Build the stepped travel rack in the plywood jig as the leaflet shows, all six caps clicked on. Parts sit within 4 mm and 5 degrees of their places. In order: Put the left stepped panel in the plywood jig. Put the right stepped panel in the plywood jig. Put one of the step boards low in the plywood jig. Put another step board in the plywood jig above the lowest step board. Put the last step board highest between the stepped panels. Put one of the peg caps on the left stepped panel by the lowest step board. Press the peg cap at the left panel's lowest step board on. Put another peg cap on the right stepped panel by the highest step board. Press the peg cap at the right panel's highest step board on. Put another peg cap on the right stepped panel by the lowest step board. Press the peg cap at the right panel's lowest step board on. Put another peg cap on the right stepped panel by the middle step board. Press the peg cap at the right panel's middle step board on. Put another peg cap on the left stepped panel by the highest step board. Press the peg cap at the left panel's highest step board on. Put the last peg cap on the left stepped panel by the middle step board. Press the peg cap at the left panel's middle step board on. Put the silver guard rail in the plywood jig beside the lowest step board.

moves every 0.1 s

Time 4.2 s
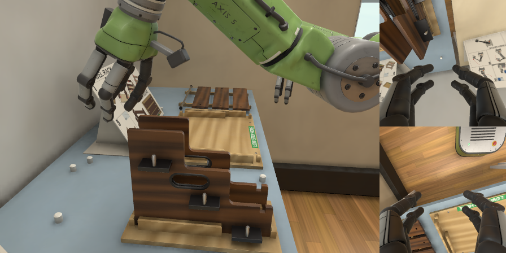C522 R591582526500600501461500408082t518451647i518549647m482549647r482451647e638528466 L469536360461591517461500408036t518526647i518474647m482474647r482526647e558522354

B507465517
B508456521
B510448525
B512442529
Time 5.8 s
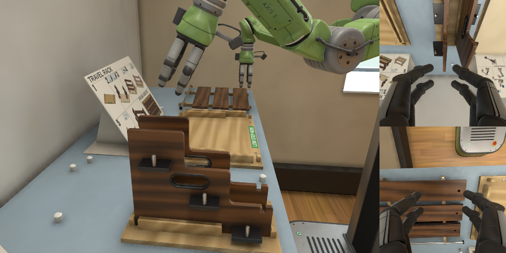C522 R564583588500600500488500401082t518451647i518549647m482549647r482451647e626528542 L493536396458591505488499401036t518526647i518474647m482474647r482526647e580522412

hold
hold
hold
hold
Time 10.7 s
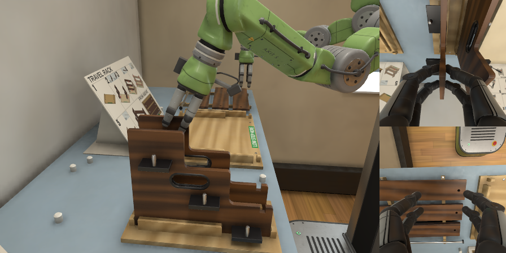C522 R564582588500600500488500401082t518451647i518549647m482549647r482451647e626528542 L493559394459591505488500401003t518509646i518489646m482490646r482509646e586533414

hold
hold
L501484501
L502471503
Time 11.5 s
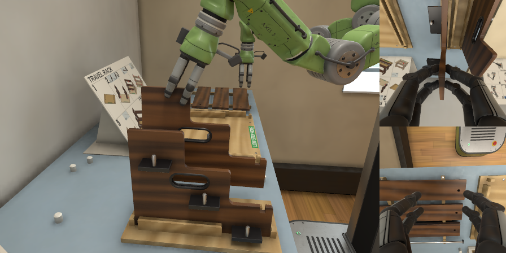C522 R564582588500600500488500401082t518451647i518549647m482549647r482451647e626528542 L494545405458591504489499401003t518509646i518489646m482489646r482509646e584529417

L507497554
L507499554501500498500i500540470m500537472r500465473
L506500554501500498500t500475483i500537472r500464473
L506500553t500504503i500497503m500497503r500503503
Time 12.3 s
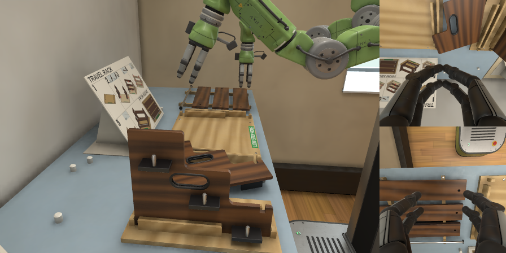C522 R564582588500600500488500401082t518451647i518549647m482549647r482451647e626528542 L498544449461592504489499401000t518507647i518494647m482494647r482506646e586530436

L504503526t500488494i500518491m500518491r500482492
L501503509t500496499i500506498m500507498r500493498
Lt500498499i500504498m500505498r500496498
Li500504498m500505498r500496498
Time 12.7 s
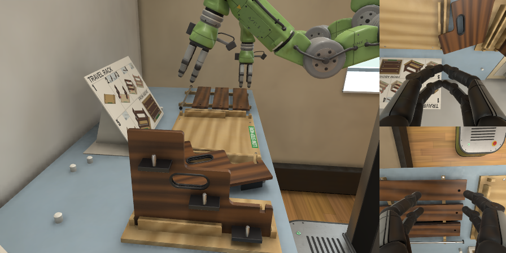C522 R564582588500600500488500401082t518451647i518549647m482549647r482451647e626528542 L499545454461592504489500401000t518506647i518494646m482494647r482506647e586531439

L501500499t500498498i500504498m500505497r500496498
L499505498499507499500t500509503i500492503m500493502r500508503
L496512496498517497500t500535507i500462507m500462506r500538507
L493520493498525494500t500560503i500436502m500439502r500562502
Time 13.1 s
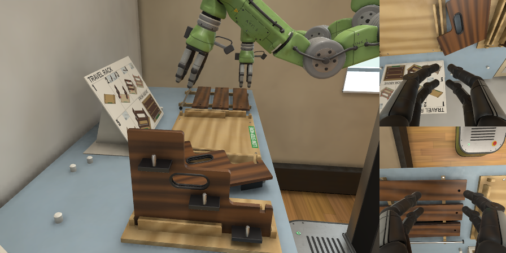C522 R564582588500600500488500401082t518451647i518549647m482549647r482451647e626528542 L497549453465593508473498404034t518526652i518476652m482476652r482524652e585530438

L491524491498531493500t500556498i500439497m500439497r500561497
L490527490497534493500t500537493i500461493
L489526491497534493500t500517495
L490527492497534493500m500495498r500505498
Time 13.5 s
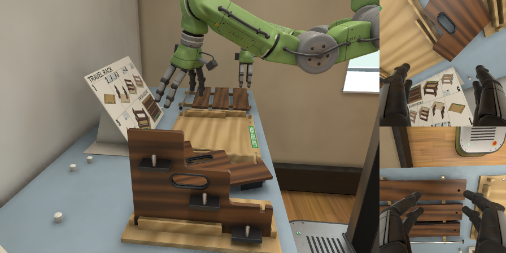C522 R564582588500600500488500401082t518451647i518549647m482549647r482451647e626528542 L493560450483597517431501428126t518575647i518426647m482426647r482574647e578526435

L490526492497534493500r500501499
L491526492497534493500t500499500i500500499
L490525492497533494500t500498500
L492522494497528495500t500498500
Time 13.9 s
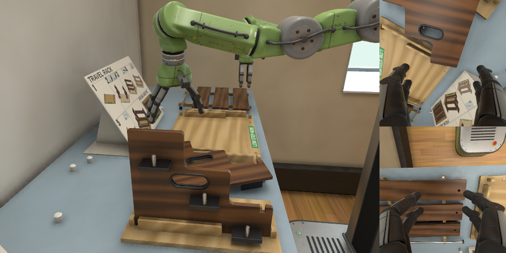C522 R564582588500600500488500401082t518451647i518549647m482549647r482451647e626528542 L489572447502598517405508468126t518575647i518426646m482426647r482574647e566517433

L494517496497521496500
L497509497498513498500
hold
hold
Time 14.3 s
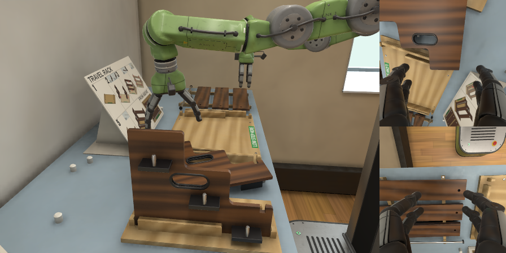C522 R564582588500600500488500401082t518451647i518549647m482549647r482451647e626528542 L488576446508599515402510484126t518574647i518426646m482426647r482574647e560511433

L502499500
hold
hold
hold
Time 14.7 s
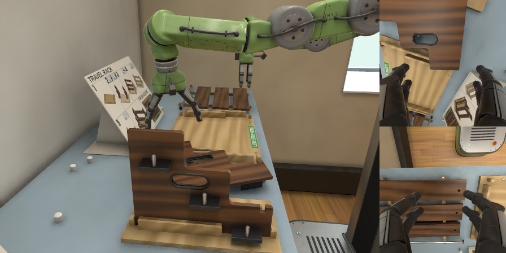C522 R564582588500600500488500401082t518451647i518549647m482549647r482451647e626528542 L488576446508599514402510483126t518574647i518426646m482426647r482574647e561511434

L501500500
hold
L502500499
hold
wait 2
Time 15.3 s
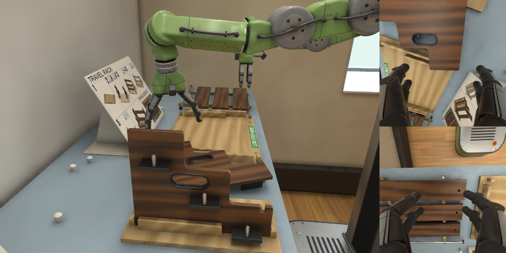C522 R564582588500600500488500401082t518451647i518549647m482549647r482451647e626528542 L488576446507599514402510483126t518574647i518426646m482426647r482574647e561512433

Re498502501 L502502500e499502500
R501498500e498504501 L502507500e499506500
Re498506501 L502511500e498510500
Re498507501 L501514500e498513500
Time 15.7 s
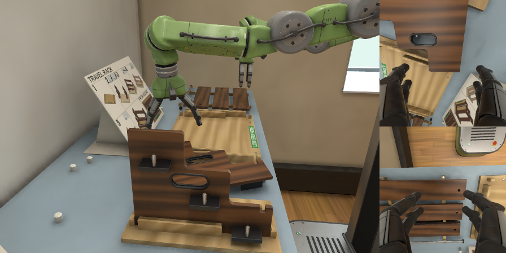C522 R564582588500600500488500401082t518451647i518549647m482549647r482451647e626530542 L488580446508599514402510483126t518574647i518426646m482426647r482574647e561514433

Re497508502 L501517499e498515500
Re497509502 L501518499e498515500
Re497508502 L501517499e498515500
R501500499e497507502 L501515500e498515501
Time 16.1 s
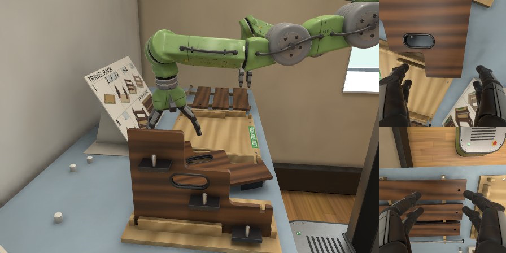C522 R564582588499600500488500401082t518451647i518549647m482549647r482451647e625533542 L488588446508599514402510483126t518574647i518426646m482426647r482574647e560521433

Re497507502 L501513500e498513501
Re497506502 L502512500e499511501
Re497505502 L502510499e499509500
Re497504502 L502508499e499508500
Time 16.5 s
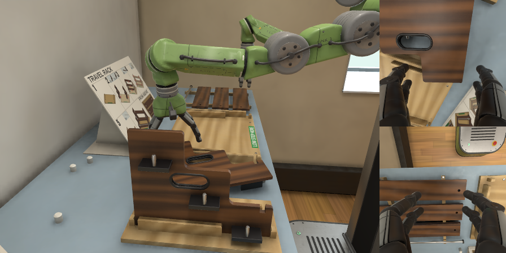C522 R564582588500600500488500401082t518451647i518549647m482549647r482451647e625536543 L488593446508599514402510483126t518574647i518426646m482426647r482574647e561527434

R501500499e498503502 L501506499e498507500
Re498503502 Le498506501
Re498503502 Le498503501
R501499500
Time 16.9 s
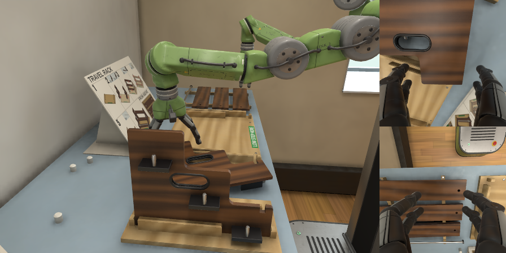C522 R564582588500600500488500401082t518451647i518549647m482549647r482451647e625537543 L488594446507599514402510483126t518574647i518426646m482426647r482574647e561530433

L502499500
hold
L502501500t500496500i500505501m500503500r500496500e498506500
L503509501t500495501i500508503m500507502r500493502e500508501
L504518503t500483504i500526506m500525506r500475506
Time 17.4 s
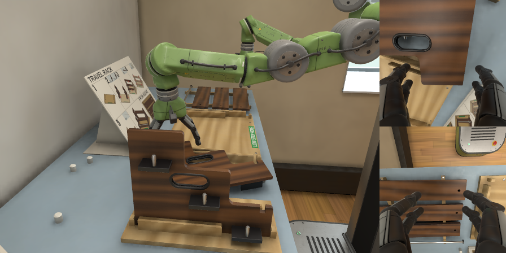C522 R564583588500600500488500401082t518451647i518549647m482549647r482451647e624538543 L488596446508599514402510483125t518571647i518430647m482429647r482571647e561532434

L503521503t500498499i500501499m500502499r500498499
L503519503t500489502i500517502m500517503r500483503
L503512501t500490502i500520502m500519502r500480502
L502504500t500486502i500524502m500523502r500475502
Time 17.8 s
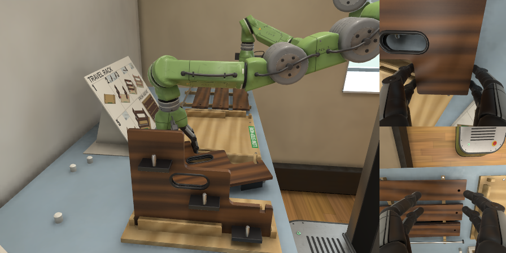C522 R564582588500600500488500401082t518451647i518549647m482549647r482451647e624538543 L489603447508599514402510483106t518562649i518440649m482440650r482561649e561533434

Lt500487501i500521501m500520501r500478501
Lt500493500i500513501m500512501r500486501
Lt500491501i500516501m500515501r500483502
Lt500482502i500530501m500529501r500469501
Lt500480502i500532501m500531501r500468501
Lt500479501i500533500m500532500r500466500
Lt500479501i500535500m500534500r500465500
Lt500478501i500536499m500536500r500463500
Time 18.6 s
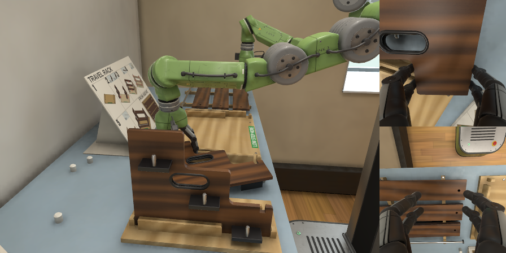C522 R564582588500600500488500401082t518451647i518549647m482549647r482451647e624538543 L489603447508599514402510483104t518561648i518441649m482441649r482560649e561533434

Lt500477502i500538499m500537500r500462500
L502499499501500501500t500476501i500540498m500539499r500460499
L504493499505502502500t500474501i500541498m500540499r500458499
L507486499509504503500t500473501i500543498m500542498r500457498
L509480499511505503500t500472501i500544497m500544498r500455498
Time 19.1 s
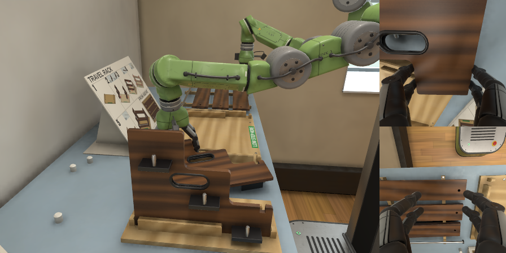C522 R564583588500600500488500401082t518451647i518549647m482549647r482451647e624538543 L490600448506598520401509486104t518561648i518441649m482441649r482560649e564536432

L510478499512505504500t500471501i500546497m500545498r500454498
L511479500513506504500t500470501i500547496m500547497r500452497
L511482503512508502500t500469500i500549495m500548496r500451496
L511487508510510501500t500468500i500550495m500550496r500449496
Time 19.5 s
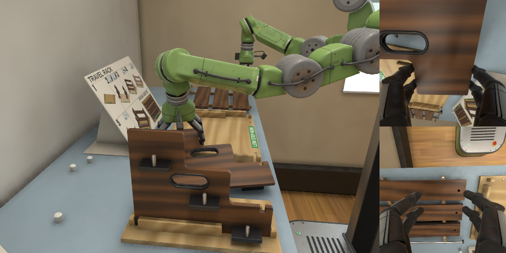C522 R564582588500600500488500401082t518451647i518549647m482549647r482451647e624538543 L495591449505592538400506499103t518561648i518441649m482441649r482560649e568540428

L511491512507511500500t500467500i500552494m500551495r500448495
L509497512504509498500t500466499i500553493m500553494r500446494
L505501510501506497500
L501505506500504496500
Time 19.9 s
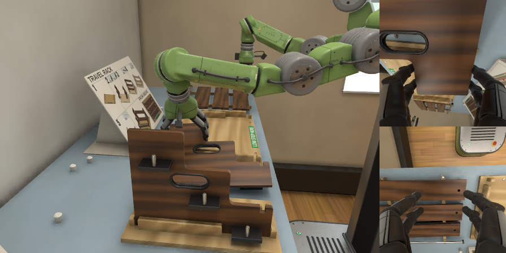C522 R564582588500600500488500401082t518451647i518549647m482549647r482451647e624538543 L497591453512590541401509510103t518560648i518441649m482441649r482560649e567538429

L499506503499502497500
hold
L501502500500500500500t500466500i500555493m500554494
hold
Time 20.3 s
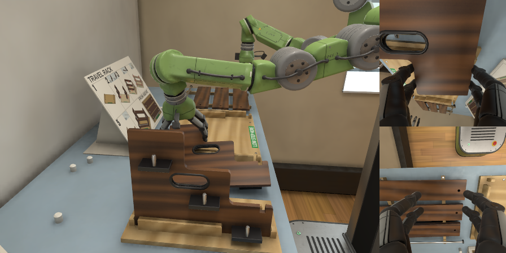C522 R564582588500600500488500401082t518451647i518549647m482549647r482451647e624538543 L497592454516590540401512512103t519560648i518441649m482441649r482560649e564536430

hold
Lt500476501i500539499m500539499r500461499
Lt500493501i500511502m500511502r500489502
Lt500501500i500499500m500499500r500501500
Lt500501500i500499500m500499500r500501500
Lt500502500i500499500m500499500r500502500
Lt500502500i500499501m500499501r500502501
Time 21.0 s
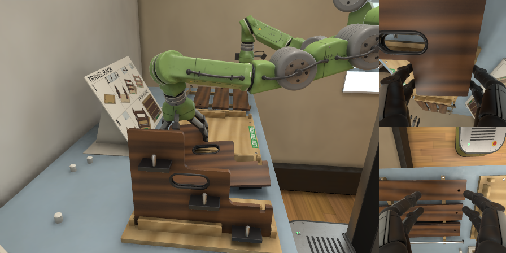C522 R564582588500600500488500401082t518451647i518549647m482549647r482451647e624538543 L497593454516590540401512512109t519562648i518438648m482438649r482562648e564536430

Lt500507499i500495500m500494500r500506500
Lt500507499i500493499m500492499r500507499
Lm500493498r500505498
Li500497498m500497498
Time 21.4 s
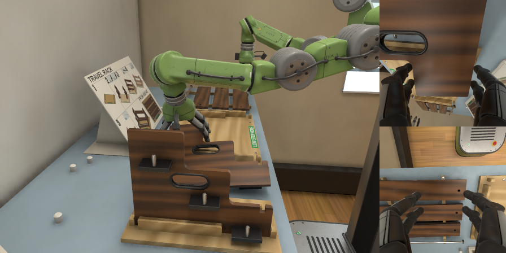C522 R564582588500600500488500401082t518451647i518549647m482549647r482451647e624538543 L497593454516590540401512512122t519570647i518432648m482431648r482569648e564536430

Lm500500499
Li500499499m500500499
hold
hold
L500486495500499500500
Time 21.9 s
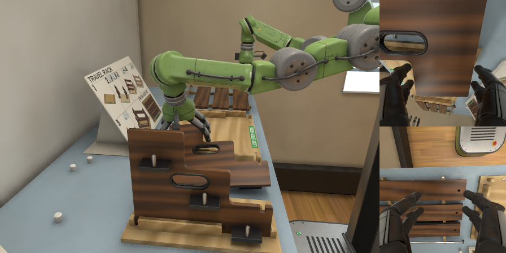C522 R564582588500600500488500401082t518451647i518549647m482549647r482451647e624538543 L497592454516590540401512512124t519570647i518430647m482430647r482569647e564536430

L498476491
L498480492
L501493497500500500500
hold
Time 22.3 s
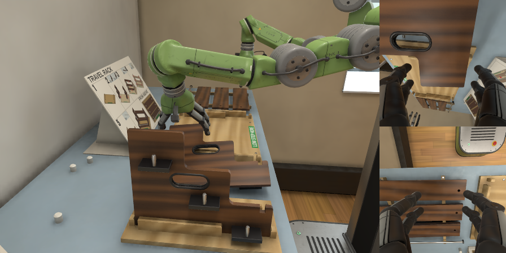C522 R564582588500600500488500401082t518451647i518549647m482549647r482451647e624538543 L496586452515590540401512511124t519570647i518430647m482430647r482569647e564533429

hold
L504485502497493504500t500497500i500503500m500502500r500498500
L509472504494486508500t500492500i500508500m500508500r500493500
L513469507492483511500t500488500i500512500m500511500r500489500
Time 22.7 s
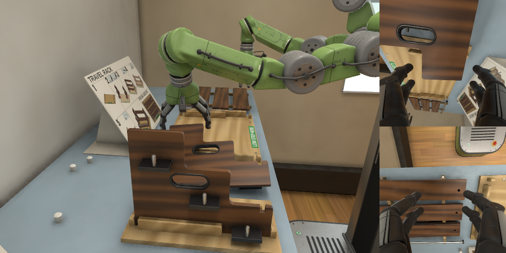C522 R564583588500600500488500401082t518451647i518549647m482549647r482451647e624538543 L497579453503593536400504497113t519565647i518435647m482435647r482565647e569538430

L513475510492483512500i500511500m500511500r500490500
L512484511491483512500t500493500i500511500m500511500r500490500
L510491511489483511500t500495500i500512500m500511500r500490500
L509495512488483511500t500495500i500512500m500511500r500490500
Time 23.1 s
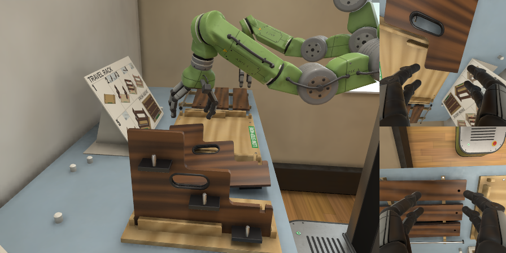C522 R564582588500600500488500401082t518451647i518549647m482549647r482451647e624538543 L501573457479596520405485474090t518555647i518449647m482448647r482553647e582547435

L509497512488484512500t500494500i500511500m500511500r500490500
L510499511488485512500t500493500i500512500m500511500r500490500
L510500511488485512500t500492500i500512500m500511500r500489500
L509501511488484512500t500492500i500512500m500511500r500489500
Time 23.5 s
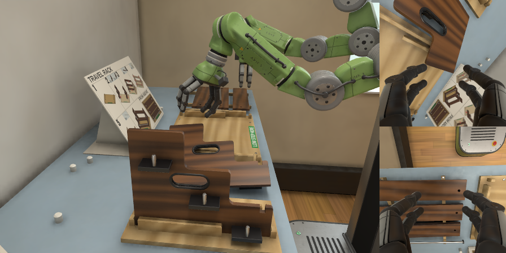C522 R564582588500600500488500401082t518451647i518549647m482549647r482451647e624538543 L504573461461592496417463458068t518547647i518463647m482461647r482541647e592553442

L509503512487484512500t500491500i500512500m500512500r500488500
L508504512487485512500t500492500i500512500m500512500r500488500
L508504511487485512500t500490500i500507500m500513500r500487500
L508504511487485512500t500488500i500506500m500506500r500494500
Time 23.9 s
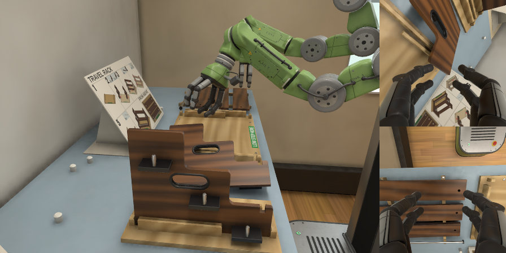C522 R564583588500600500488500401082t518451647i518549647m482549647r482451647e624538543 L507574466450581469437441450045t518536647i518475647m482475647r482527647e599557449

L508505511487484512500t500487500i500504500m500505500r500494500
L507505511487484512500i500501499m500502499r500498499
L507505511487484512500t500492498i500514496m500515496r500484496
L507505511487485512500t500497500i500501500m500501500r500498500
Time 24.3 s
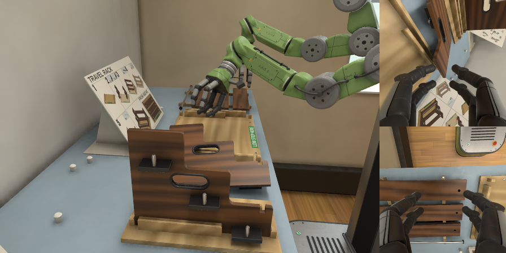C522 R564583588500600500488500401082t518451647i518549647m482549647r482451647e624538543 L510576470447563443460423451026t518523646i518482645m482482645r482518646e600557456

L506505510488485512500t500491497i500510497m500510497r500490497
L504508507489486512500t500499501i500495502m500494502r500505502
L501512503490487511500r500504501
L498517495493492507500t500503501i500494502
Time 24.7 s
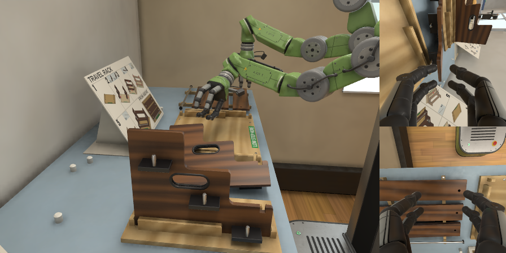C522 R564583588500600500488500401082t518451647i518549647m482549647r482451647e624538543 L511580472452544424483410459025t518521647i518480646m482480647r482520647e597554465

L495518490497496503500
L496512491m500499500
L499504496
hold
